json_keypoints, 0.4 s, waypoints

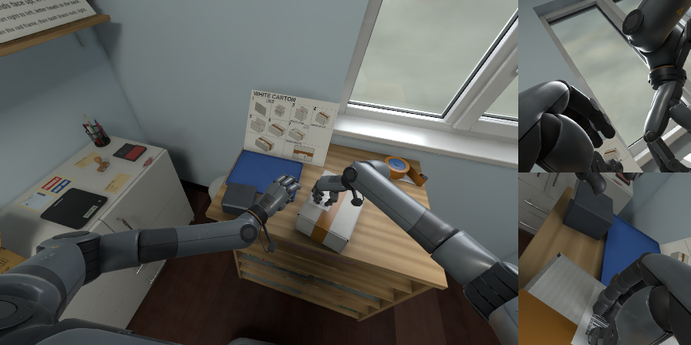R 611 -145 123, -2 -5 -100, 41 91 -5, 14, tips 17 32 124, 25 62 125, 6 61 124, -14 62 121. L 564 -27 218, 71 -49 -50, -42 28 -86, 24, tips 17 -26 124, 25 -67 125, 6 -67 124, -14 -67 121. Base. Camera 128 13 781, 66 11 -74, 16 -99 0
{"right": {"points": [613.4, -139.3, 242.6, 604.2, -160.0, 123.6, 618.1, -129.5, 121.9], "thumb": [16.6, 31.7, 123.5], "index": [24.9, 62.2, 125.3], "middle": [5.6, 61.3, 124.2], "ring": [-13.9, 62.3, 121.0]}, "left": {"points": [478.8, 31.4, 278.0, 555.0, -21.1, 198.5, 573.5, -33.3, 236.5], "thumb": [16.5, -26.4, 123.7], "index": [25.3, -67.2, 125.0], "middle": [5.6, -66.6, 124.2], "ring": [-14.4, -67.1, 121.2]}, "base": [0.0, 0.0, 0.000]}

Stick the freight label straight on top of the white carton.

{"right": {"points": [607.3, -154.5, 281.9, 595.6, -180.9, 163.3, 614.9, -140.0, 160.9], "thumb": [16.6, 23.7, 123.5], "index": [26.1, 70.1, 124.3], "middle": [5.6, 69.3, 124.2], "ring": [-14.9, 70.3, 121.0]}, "left": {"points": [478.1, 30.7, 277.1, 555.4, -21.2, 198.4, 573.8, -33.0, 236.4], "thumb": [16.3, -27.6, 123.0], "index": [25.1, -66.7, 124.1], "middle": [5.6, -66.1, 124.2], "ring": [-13.9, -66.3, 122.0]}}
